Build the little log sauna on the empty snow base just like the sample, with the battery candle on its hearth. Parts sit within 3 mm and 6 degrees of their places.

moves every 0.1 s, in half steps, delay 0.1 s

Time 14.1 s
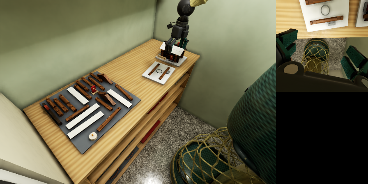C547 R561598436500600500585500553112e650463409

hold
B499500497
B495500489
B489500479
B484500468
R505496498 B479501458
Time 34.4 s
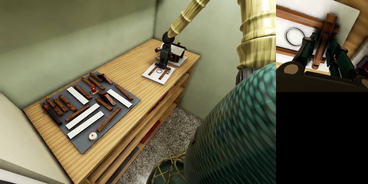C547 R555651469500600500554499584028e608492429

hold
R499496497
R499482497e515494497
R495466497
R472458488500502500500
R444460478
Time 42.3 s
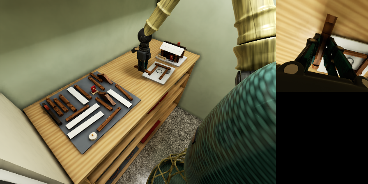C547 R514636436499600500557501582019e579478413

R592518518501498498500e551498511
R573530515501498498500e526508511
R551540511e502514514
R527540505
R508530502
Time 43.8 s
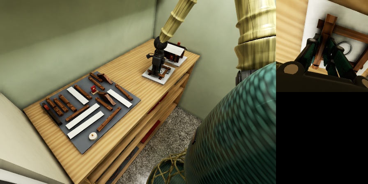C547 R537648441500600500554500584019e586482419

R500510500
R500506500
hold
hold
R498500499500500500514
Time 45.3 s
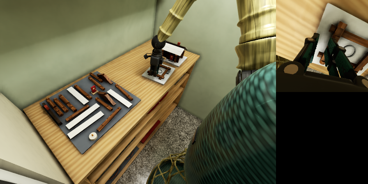C547 R531643433500600501543499590025e585478415

R438498416500462500500
R438500416500462500504
R436500415497462501500
R438502416497464501500e454506485
R439502419499464502497
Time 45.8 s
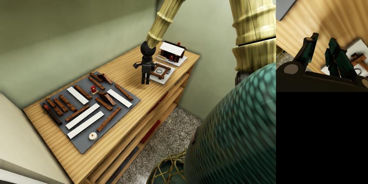C547 R514643410501600500509499600029e568476407

R437500418499462502500
R436500415497462501500
R436500415498462499500e451512481
R437502418500462500500e449514480
R437500418499462502500e450514479
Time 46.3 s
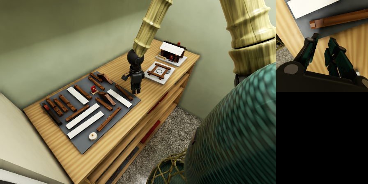C547 R496643385501600501470499595026e550479398

R438500416497462501500e450514479
R438500416497464501505e449518480
R437502418499464502500e451522481
R439502419499462502500e452524480
R439502419500462500500e451526481
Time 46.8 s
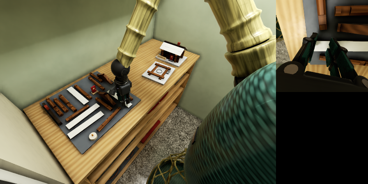C547 R480643365501600501442500581031e538482393

R443500423500466500500e454524481
R447502432497470501500e457524482
R457504444497474501500e464522486
R467506456499480502503e471520487
R476508467499486502503e476516490
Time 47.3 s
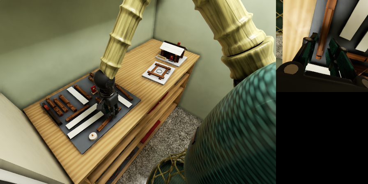C547 R466644347501600500421500561031e526488387

R486510479499490502503
R492510489500496500496
hold
hold
hold
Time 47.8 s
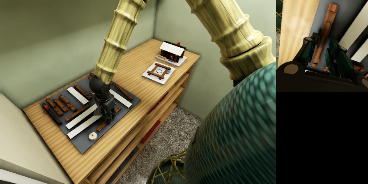C547 R463646343501600500417500556030e521491385

hold
hold
R500508500497498501500
R500516500
R502522501
R500522500
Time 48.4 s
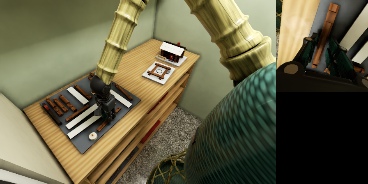C547 R464648343500600499417501556030e520493386

R499520497
R501516498
hold
hold
hold
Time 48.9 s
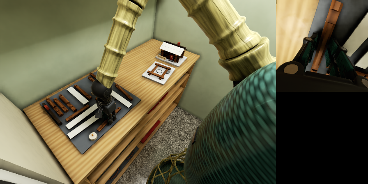C547 R464653343500600499417501556030e517495384

R500500500500500500491
hold
hold
hold
R500500500500500500490
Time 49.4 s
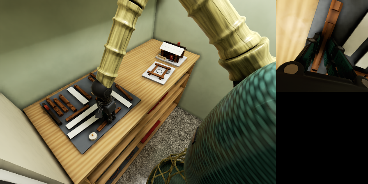C547 R464653343500600499417501556021e517495384

hold
hold
hold
R500490500
R500474500
R506464510
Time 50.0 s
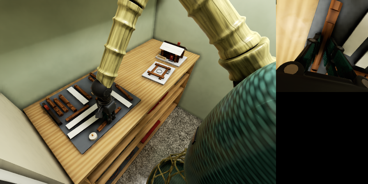C547 R464652343500600499417501556019e518494385

R519462528
R533468553e558482548
R548480577e567486562
R555490589e570490565
R559494591e571492564
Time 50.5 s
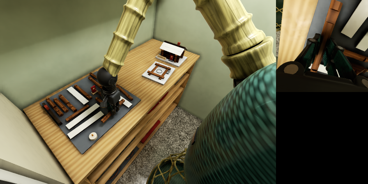C547 R470644354500600499417500556019e531489394

R559496591e572496560
R558496593e574498557
R558498593e577500556
R558498593e581502553
R558498593501498498500e582506551
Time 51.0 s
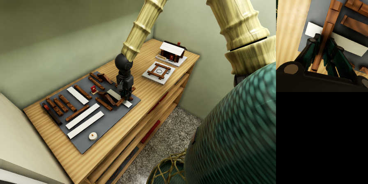C547 R486643379500600499417501556019e552488411

R558496593e585508549
R558498593e587510545
R558498593503500499500e589512542
R558498593e591514538
R557496595e591516534
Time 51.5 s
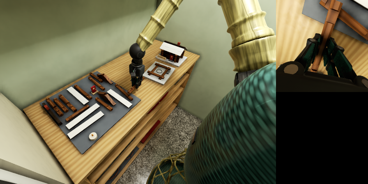C547 R502642405500600499416501555019e577492425

R557496595e588518530
R557496595e587520527
R555496594e585522524
R555496594e583522518
R556496592501498498500e579522514
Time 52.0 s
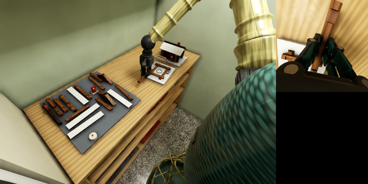C547 R518641430500600499416500555019e603498434

R553496588e570524512
R548498581e561522509
R542500571503500499500e548518507
R535502559e536516505
R527504548e525512504
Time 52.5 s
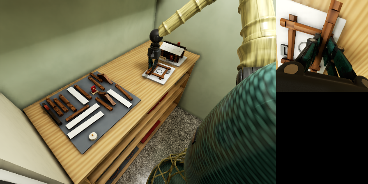C547 R533642454500600499416501554019e624506438

R518508534e513512505
R510512519e503508504
R504510509e498506504
hold
hold
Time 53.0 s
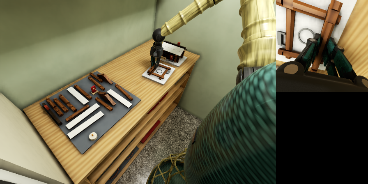C547 R537644461500600499416501554019e626508439

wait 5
R499498497
hold
hold
hold
R501502498
R501506498
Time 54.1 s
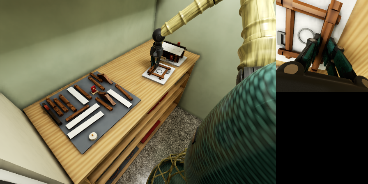C547 R537644461500600500416501554019e626508439

R501512498
R500516500
R498516499
R499512497
R499504497502500501500
